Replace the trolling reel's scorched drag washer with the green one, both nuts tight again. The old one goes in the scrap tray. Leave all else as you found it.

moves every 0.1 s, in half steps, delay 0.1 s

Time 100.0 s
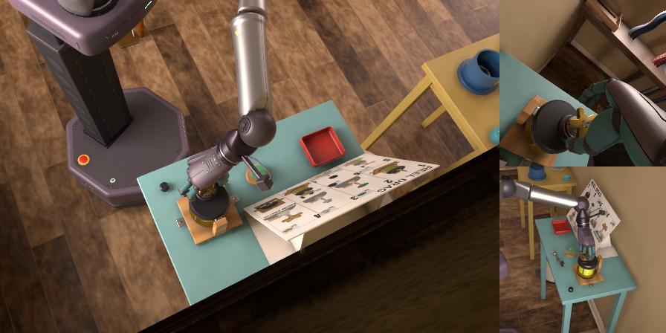C568 R502729325500600500411500455063t516508625i523586626m506586625r490541566l479539559e516664427

hold
hold
R496494512500498500500
R494488524500496500500t500505500i500495500m500494500
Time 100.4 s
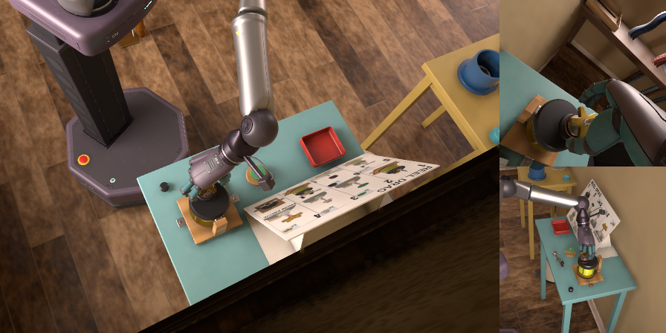C568 R503729325500600500411500455063t515507625i523586626m506586625r490541566l479539559e516664427

R494488524t500511500i500489500m500488500
R495492515499496498500i500489500m500488500
Rt500510500i500490500m500495500
Rt500502499i500499499m500498499
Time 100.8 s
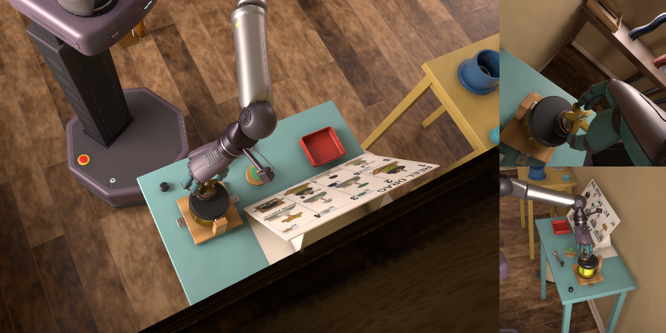C568 R502728328500600500412500453048t516514625i523577626m507577626r490541566l479539559e516662431

Rt500511498i500496499m499494498r500500498l500501498
Rt501519496i500492498m499490497r500500497l501500497
Rt501521496i499490498m499489497
Rt500522496i499488498m499487497r500500497l501501497
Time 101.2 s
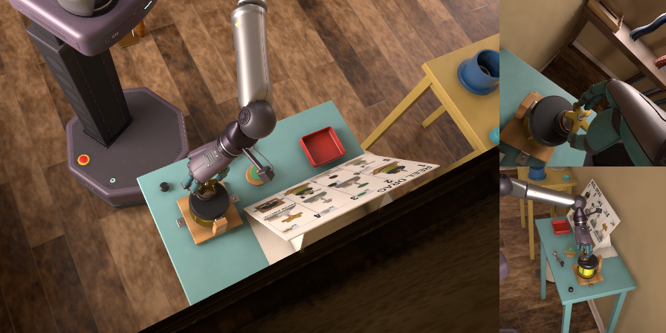C568 R502728328500600500412500453046t516516624i523577625m507577625r490541563l479539557e516662431

Rt500521496r500500497l501501497
hold
Rr500500497l500500498
hold
Rr500501497l500500498
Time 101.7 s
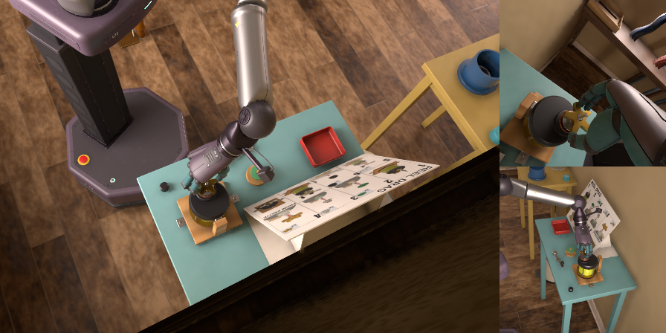C568 R502728328500600500412500453045t516516624i522576625m507577625r490540559l479540553e516662431

hold
R498494501
R498468501i501490499r500501498l500501499
R501438504
R521422522500498500500e497464525
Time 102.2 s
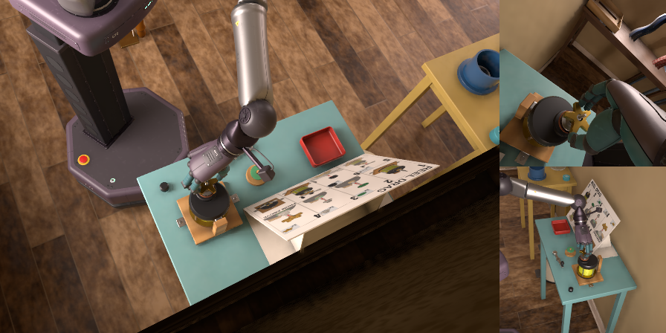C568 R502724328500600500412500453045t516516624i523576625m507577625r490542557l479541551e516660432

R546428544500496500500e495474543
R572466568500494500500e494496561
R591508584500494500500
R595546589500494500500
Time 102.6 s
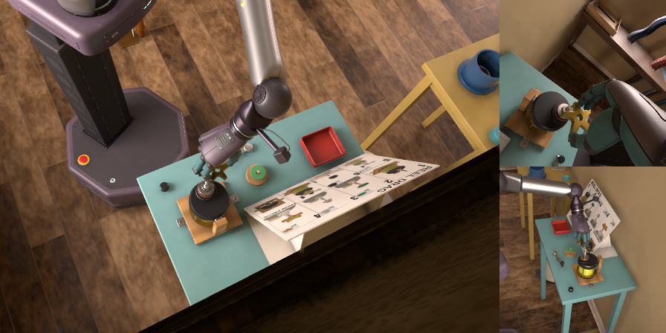C568 R512717337500600499413500451045t516517624i523577626m507577626r490542556l479541551e515658440

R595568589502494499500
R593580588502492499500
R592584586502492499500e489550543
R592586586500492500500
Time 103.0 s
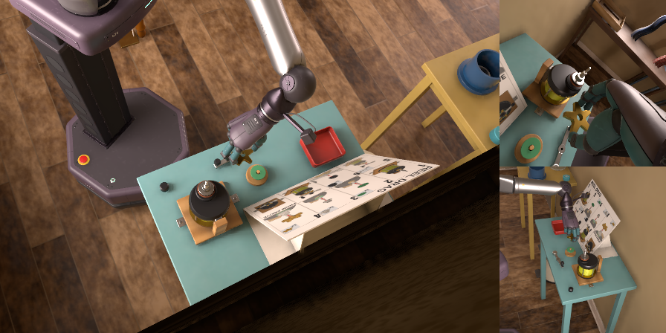C568 R528729351500600500415500447045t516517624i523577626m507577626r490542556l479541551e514663448

R592588586500492500500
R590590585
R586594582502492499500e491552510
R577600575t500520496i500489498m499486496r499501499l500501500
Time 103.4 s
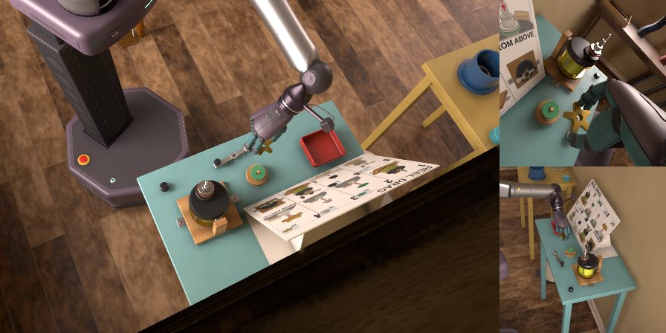C568 R543743364500600499417499444045t516517624i523577626m507577626r490542556l479541551e512672452

R566608564502492499500
R548608545
R529600529501494497500
R515582516
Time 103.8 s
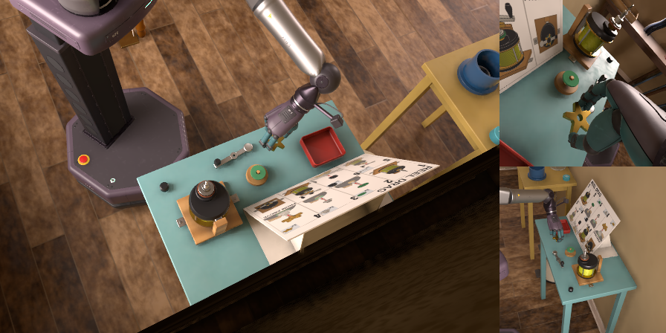C568 R552760373499600500419499441045t515516624i523576625m507577625r490543556l478542551e512681449

R505560507t500516498i500492499m499490498e496538484
R501536502t500505500i500497500m499497500
R498518501500500500500t500499500i500501500m500501500
Rt500498500i500504500m500503500
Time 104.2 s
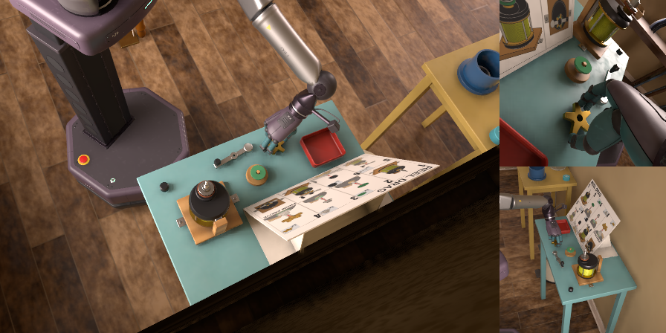C568 R553768374500600500420500441047t515514625i523576626m507577626r490543556l478542551e511685447

Rt500496500i500506500m500505500
Rt500495500i501508500m499507500r500498504l501498502
Rt500496500i501505500m499507500r500499504l501497503
Rt500499500m499506499r500498507l501498505
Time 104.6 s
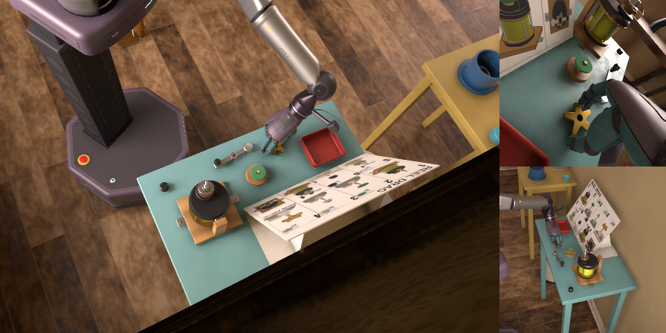C568 R553768374500600500419500441059t515509624i524584626m507584626r490541559l479540553e511685447

R497498499t500498500i500502500m499506499
R497494499m500502500r500500504l500500502
R497492499m500499500r500500502l500500502
R497492499r500500502
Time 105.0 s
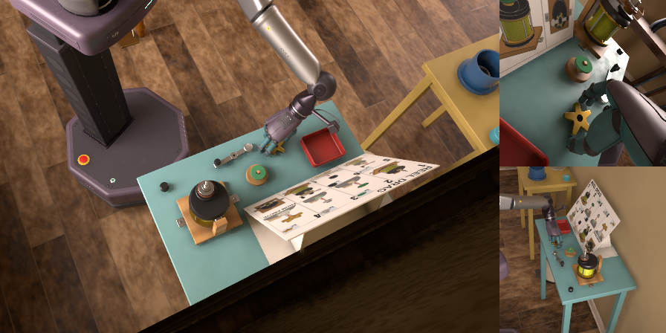C568 R553768374500600500419500441064t515508624i524586626m506588625r490541564l478539556e511685447

Rm500498500r500500502
Rr500500502l500500502
hold
hold
R498472501l501500501
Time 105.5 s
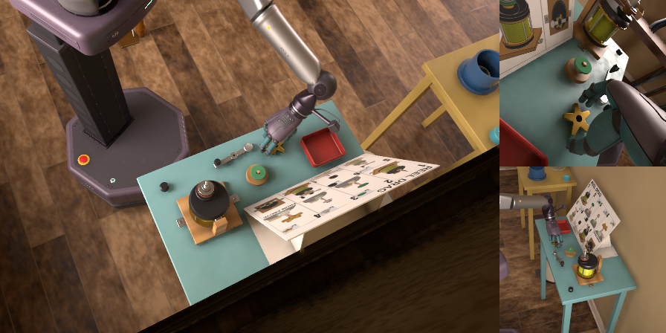C568 R553767374500600500419500441063t515508624i524586626m506586625r490541566l478539559e511685447

R498448501
R498422501
R496416500
R496434500
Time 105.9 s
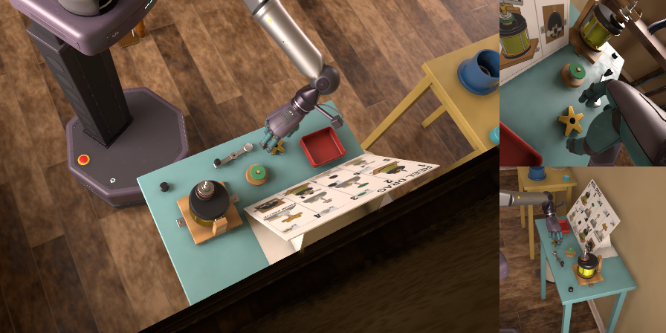C568 R553758374500600500420500441063t515508624i524586626m506586625r490541566l479539560e512679450

hold
hold
hold
hold
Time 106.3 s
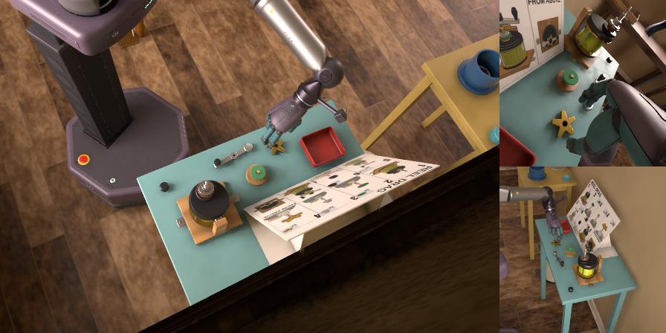C568 R553753374500600500420500441063t515508624i524586626m506586625r490541566l479539560e512676451

hold
Rt500499500i500502500
Rt500495501i498506501m499489498
Rt500488500i495510500m499467480
Rt500485499i494515499m500460461
Rt500485498i494514498m501471457
Ri496509498
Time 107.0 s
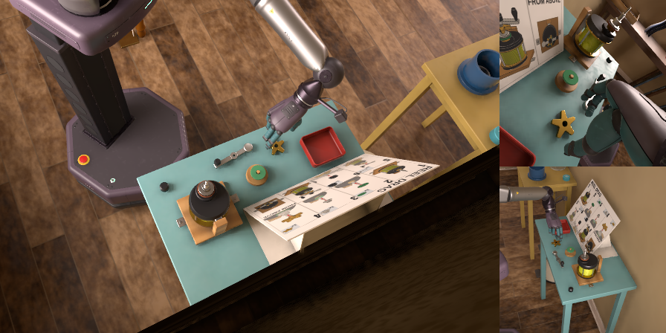C568 R553753374500600500419500441064t515495624i518600626m505549597r490541566l479539560e512676451

hold
Rm500499494
Rm500500496
R491486495497500497500t500516501i499489501e497502510
